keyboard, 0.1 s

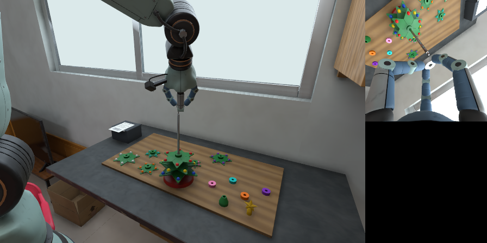R -6 172 591, 0 86 51, -2 -51 86, 20, tips 0 -12 132, 19 10 148, -18 10 147. Base. Camera 482, 0 36 93, 100 0 0

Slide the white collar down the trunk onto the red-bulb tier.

> a2 f2 w3 x15
